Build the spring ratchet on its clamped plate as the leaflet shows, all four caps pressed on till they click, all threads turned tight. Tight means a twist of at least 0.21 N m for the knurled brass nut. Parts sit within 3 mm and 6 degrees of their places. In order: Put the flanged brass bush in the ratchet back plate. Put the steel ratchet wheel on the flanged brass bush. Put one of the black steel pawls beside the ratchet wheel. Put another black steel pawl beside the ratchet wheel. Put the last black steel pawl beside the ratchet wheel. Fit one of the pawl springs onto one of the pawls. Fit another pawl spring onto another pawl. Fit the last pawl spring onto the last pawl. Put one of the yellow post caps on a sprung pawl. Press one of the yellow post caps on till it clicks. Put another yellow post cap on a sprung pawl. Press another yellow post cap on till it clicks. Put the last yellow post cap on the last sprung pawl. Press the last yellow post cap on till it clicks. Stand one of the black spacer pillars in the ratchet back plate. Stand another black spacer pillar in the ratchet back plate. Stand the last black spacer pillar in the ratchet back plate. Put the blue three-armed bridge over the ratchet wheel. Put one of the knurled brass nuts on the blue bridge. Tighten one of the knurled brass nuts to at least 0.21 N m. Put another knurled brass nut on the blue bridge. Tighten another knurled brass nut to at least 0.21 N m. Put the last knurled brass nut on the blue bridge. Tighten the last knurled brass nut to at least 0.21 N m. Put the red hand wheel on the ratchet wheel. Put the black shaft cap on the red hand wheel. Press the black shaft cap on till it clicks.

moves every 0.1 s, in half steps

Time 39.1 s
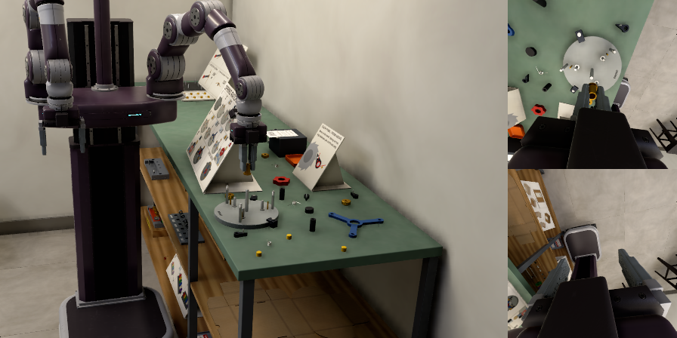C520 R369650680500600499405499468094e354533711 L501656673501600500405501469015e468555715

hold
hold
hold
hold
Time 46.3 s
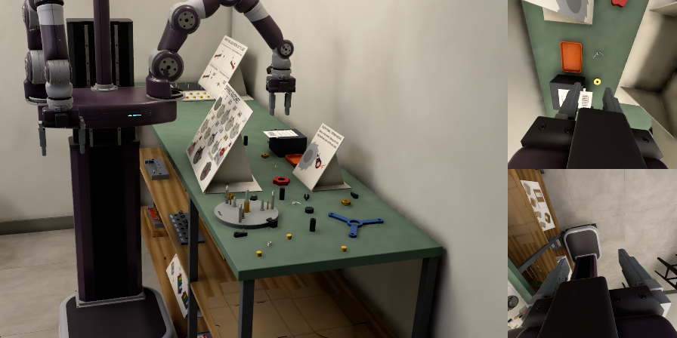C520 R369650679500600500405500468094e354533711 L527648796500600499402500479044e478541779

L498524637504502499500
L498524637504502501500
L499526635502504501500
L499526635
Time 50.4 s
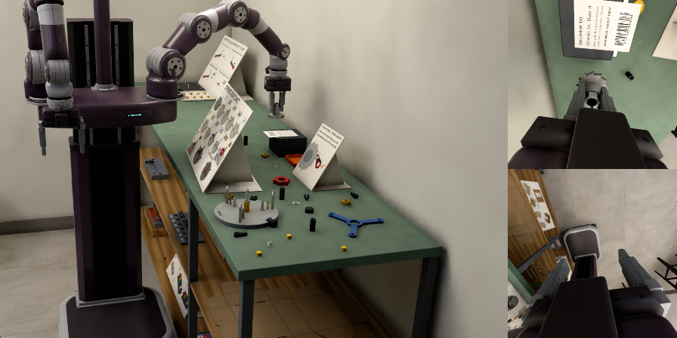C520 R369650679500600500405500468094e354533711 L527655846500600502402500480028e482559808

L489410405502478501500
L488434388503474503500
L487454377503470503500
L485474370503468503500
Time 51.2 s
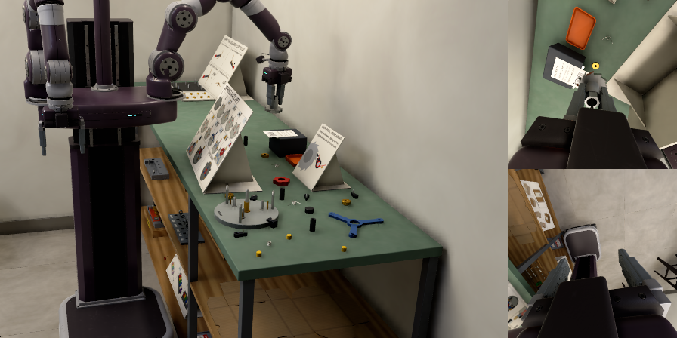C520 R369650679500600500405499468094e354533711 L522640798495600507418500442028e474538779

L483498368503468503500
L483498368503468503500
L483496368501468504500
L483496368501468504500
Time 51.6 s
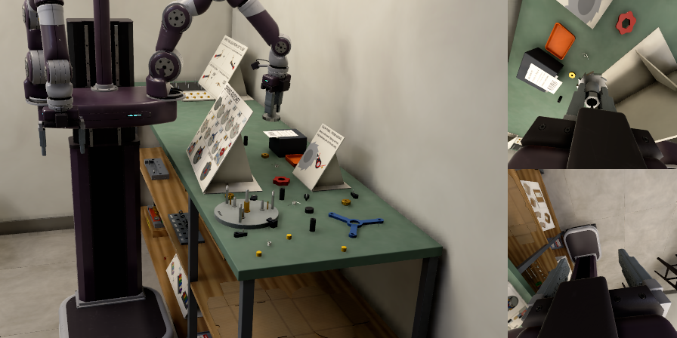C520 R369650679500600500405500468094e354533711 L520640771491599509433501425028e473536766

L483498368501468504500
L482500367501472504500
L479502368499478502500
L479506368498486501500
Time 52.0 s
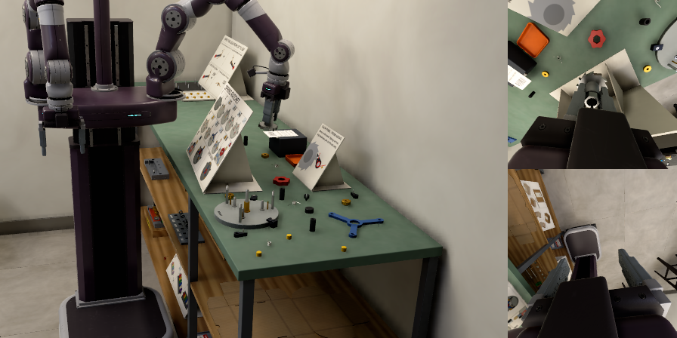C520 R369650679500600500405500468094e354533711 L517641745486599509449501414028e474538754

L478510370
L474516371498504499500
L473520373497512497500
L472524372495524494500
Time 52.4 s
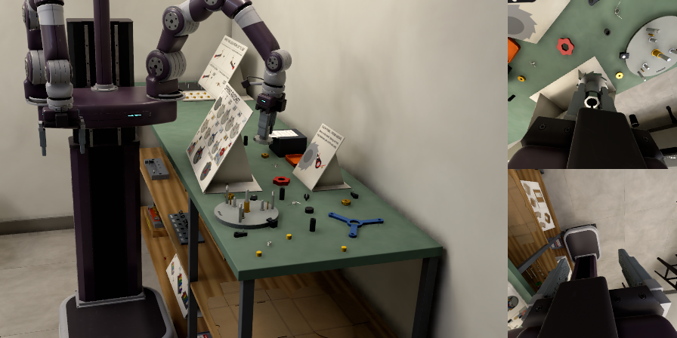C520 R369650679500600500405500468094e354533711 L512645718487599509448501415028e474542740

L468528376493534494500
L466536377492546493500
L465540381490556493500
L464542383488560492500
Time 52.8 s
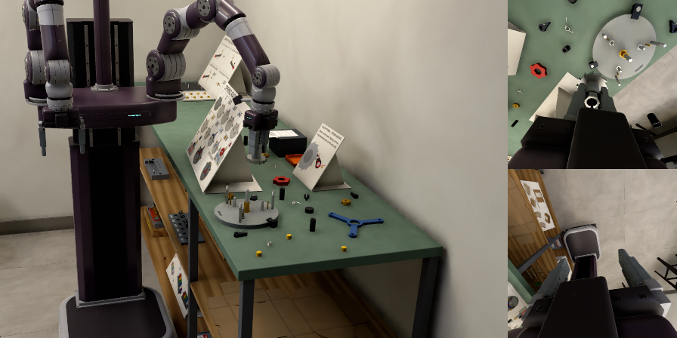C520 R369650679500600500405500468094e354533711 L507652693494600507425500434028e472549726

L465540387488560492500
L471538410489548495500
L479532437490532497500
L488524469494516498500
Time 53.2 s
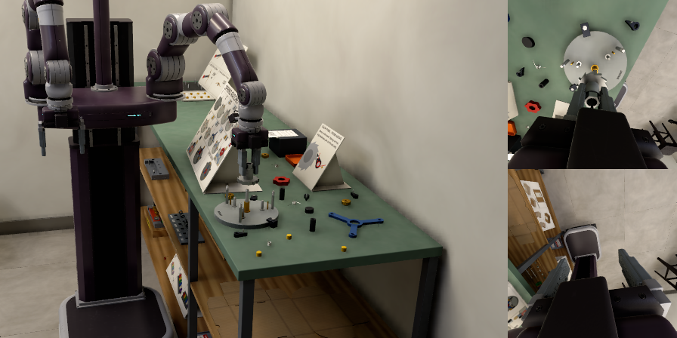C520 R369650679500600500405500468094e354533711 L501661674499600501407500463028e469557716

L495516490
L498506499
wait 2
L498496501
hold
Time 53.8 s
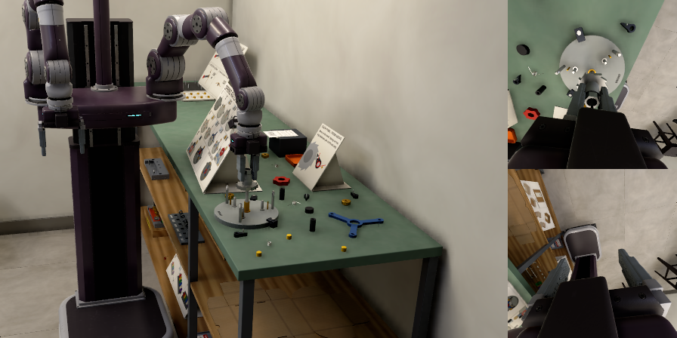C520 R369650679500600500405500468094e354533711 L501664673500600500406500465028e470559714

hold
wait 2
L498496506
hold
hold
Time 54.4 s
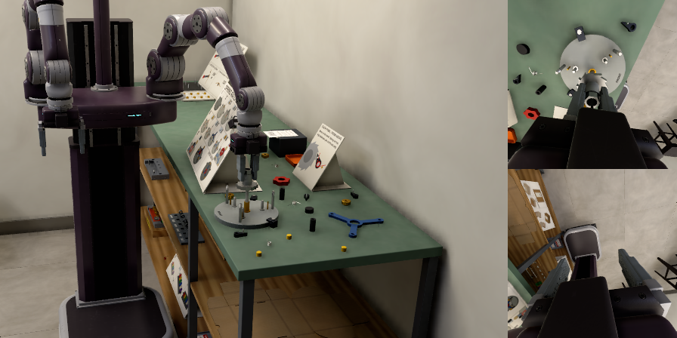C520 R369650679500600500405500468094e354533711 L501664673500600500406500465028e470559715

hold
L498498499502502501500
L501502498
L501510498502502501500
L500516500
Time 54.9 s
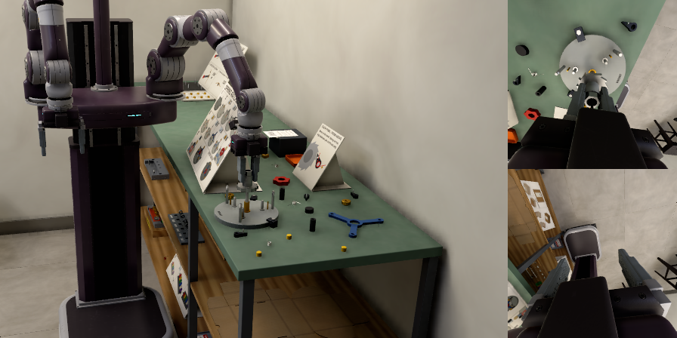C520 R369650679500600500405500468094e354533711 L501665673499600502406500466028e470561714

L498526501
L498534501
L497536503
L497528503
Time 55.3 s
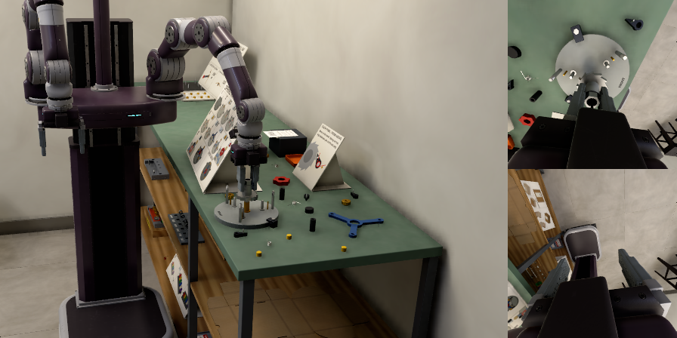C520 R369650679500600500405500468094e354533711 L501672673499600502406500466028e472565712

L498520501
L498514501
L498520501
L498528501
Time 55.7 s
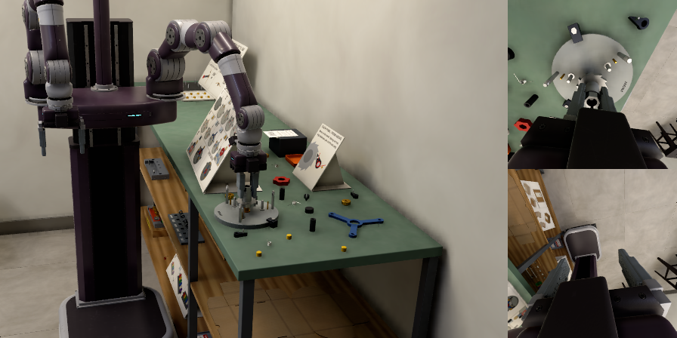C520 R369650679500600500405500468094e354533711 L501677673499600502406500466028e472569710

L499526502
L499516502
L498504501
hold
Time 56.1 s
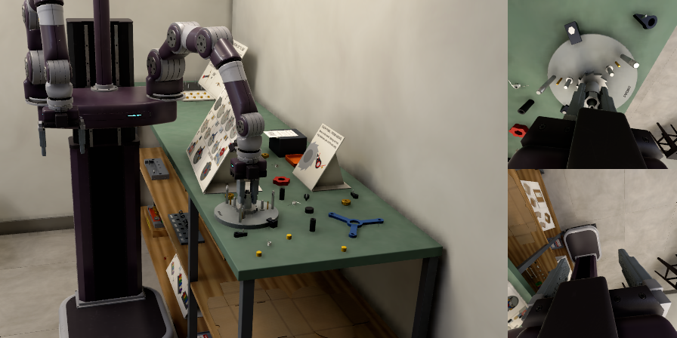C520 R369650679500600500405500468094e354533711 L501682673499600502406500466028e473572709

hold
hold
L498500501500500500510
L498496501500500500506
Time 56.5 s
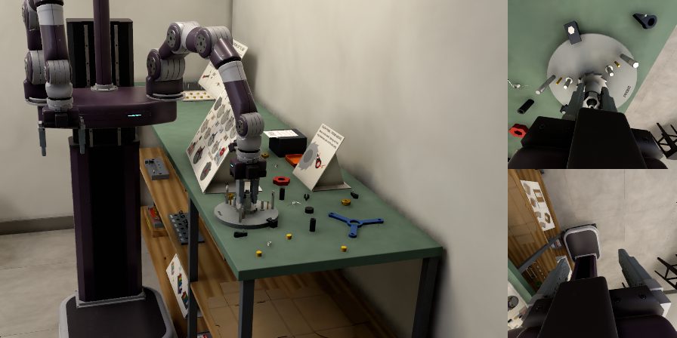C520 R369650679500600500405500468094e354533711 L501682673499600501406500466038e473572709

L499468504
L499434504
L503402505
L511390514
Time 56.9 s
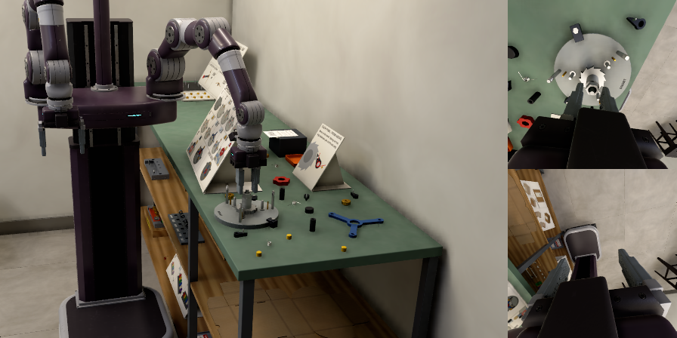C520 R369650679500600500405500468094e354533711 L501671673499600501406500466034e471564712

L537406536500504500500
L564440557500506500500
L581486570500508500500
L588524577500508500500
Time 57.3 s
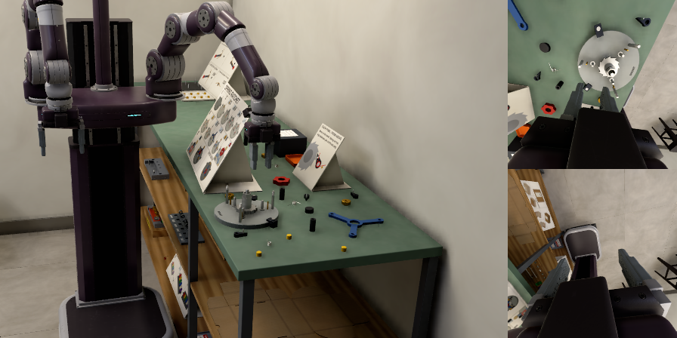C520 R369650679500600500405500468094e354533711 L510657681500600500405500469034e475556721

L589546579502508499500
L587552578501508498500
L586552576501508498500
L585552578501508498500
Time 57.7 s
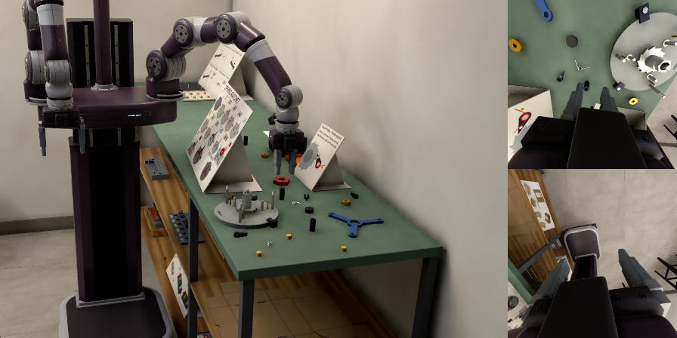C520 R369650679500600500405500468094e354533711 L531668699499600501403499475034e487565728

L584552575501508498500
L579550572499508498500
L559548553499506498500
L534544531
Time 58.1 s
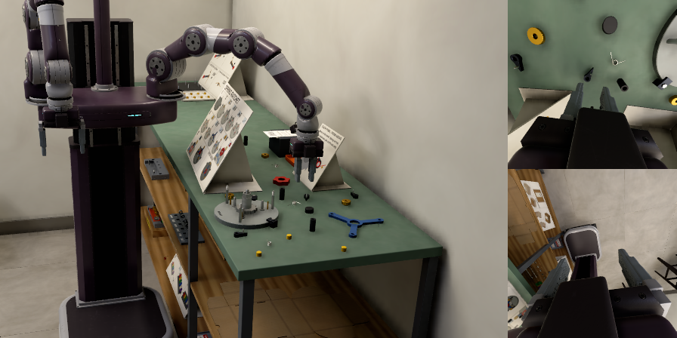C520 R369650679500600500405500468094e354533711 L545678711499600500402499480034e498576735

L514532515
L503520505
hold
hold
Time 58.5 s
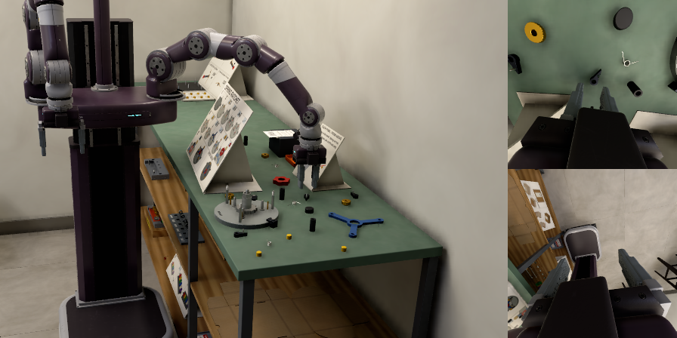C520 R369650679500600500405500468094e354533711 L548684714500600500402500481034e499581735

L498498501
hold
L498502499
L497516497500502500500
L495532496
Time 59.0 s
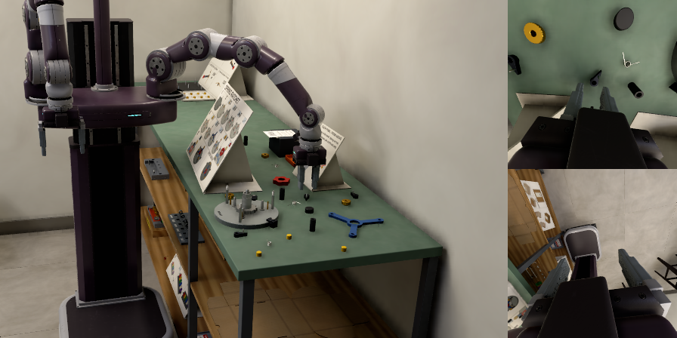C520 R369650679500600500405500468094e354533711 L548686713500600500402500481034e500582735

L494536498
L498528499
L498514499
L498502501501500498478
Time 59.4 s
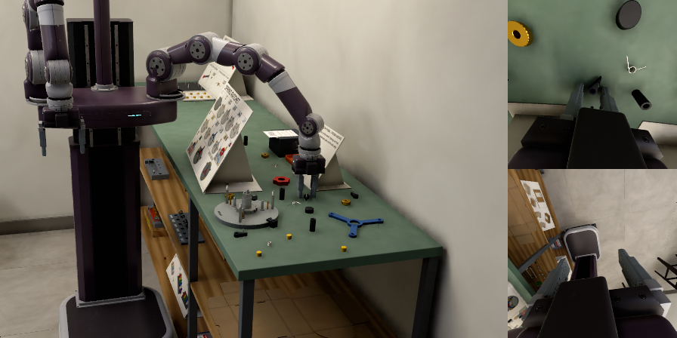C520 R369650679500600500405500468094e354533711 L548692713499600500402499482034e500588734

L498496501
hold
hold
L498492501500500500495
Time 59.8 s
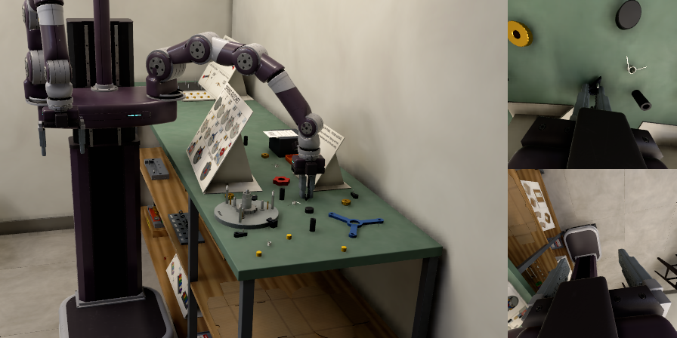C520 R369650679500600500405500468094e354533711 L548692713500600501402500482016e500587734

L489472495500494500500
L475450486500488500500
L445438467504474501500
L419438451505462504500
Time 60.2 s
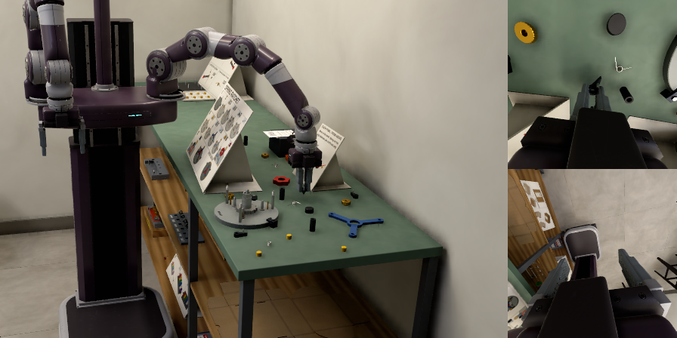C520 R369650679500600500405500468094e354533711 L543684710500600501404501472016e497579732

L405440440505454504500
L401442439505454504500
L401442441505456506500
L400442443503460505500
